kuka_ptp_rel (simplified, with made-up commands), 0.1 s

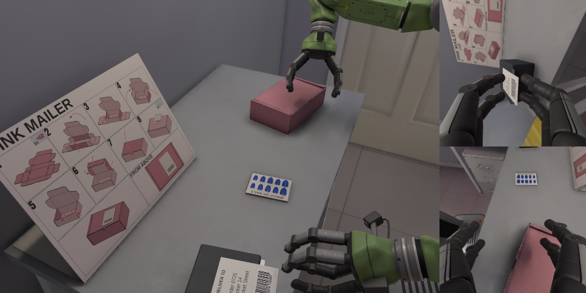R joints 14 -11 85 20 84 -126 37, 517 -144 134, 1 64 -77, 100 -2 0, 111, tips 19 -65 147, 18 62 147, -18 58 147, -18 -61 147. L joints 47 -27 41 83 72 -68 -43, 513 413 102, 89 -3 -45, -45 -1 -89, 26, tips 18 21 147, 18 -21 147, -18 -21 147, -18 21 146. Torso joints 714. Base. Camera 547 790 612, 19 -78 -60, -97 -24 0

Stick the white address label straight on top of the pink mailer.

R: GRIP(103.2)
R: SET_thumb({thumb_x 0.0, thumb_y 1.3, thumb_z 0.0})
R: SET_index({index_x 0.0, index_y -1.5, index_z 0.0})
R: SET_middle({middle_x 0.0, middle_y -1.3, middle_z 0.0})
R: SET_ring({ring_x 0.0, ring_y 1.7, ring_z 0.0})
L: PTP_REL {A1 1.73, A2 1.10, A3 -0.86, A4 -0.96, A5 2.40, A6 -0.61, A7 -2.20}
L: GRIP(25.5)
